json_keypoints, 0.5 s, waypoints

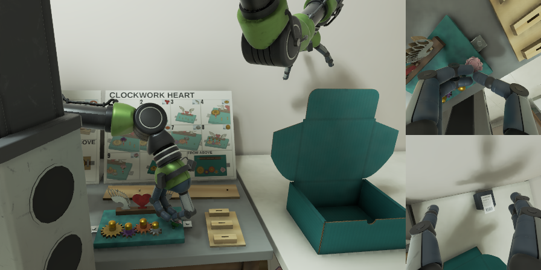R 729 -423 348, 56 -20 -81, 21 -91 37, 126, tips 0 -75 146, 12 74 147, -12 74 147. L 204 -140 39, 0 0 -100, -38 -93 0, 0, tips 0 8 129, 12 -8 130, -12 -7 130. Base. Camera -356 -356 463, 91 24 -33, 27 -96 3
{"right": {"points": [662.6, -399.4, 445.3, 714.3, -357.0, 321.8, 744.3, -489.7, 375.2], "thumb": [0.0, -74.9, 145.6], "index": [11.5, 73.6, 146.7], "middle": [-11.5, 73.6, 146.7]}, "left": {"points": [204.6, -140.1, 158.9, 200.3, -149.4, 38.9, 207.8, -130.9, 38.8], "thumb": [0.0, 7.5, 129.1], "index": [11.5, -7.9, 130.2], "middle": [-11.5, -7.4, 130.4]}, "base": [0.0, 0.0, 0.000]}

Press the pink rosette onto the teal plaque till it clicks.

{"right": {"points": [662.4, -399.5, 445.3, 714.1, -357.2, 321.7, 744.1, -489.7, 375.2]}, "left": {"points": [204.0, -139.4, 140.8, 199.6, -148.4, 20.8, 207.1, -129.9, 20.8], "thumb": [0.0, -9.0, 116.6], "index": [11.5, 6.1, 122.8], "middle": [-11.5, 6.8, 122.5]}, "base": [0.1, 0.0, 0.000]}
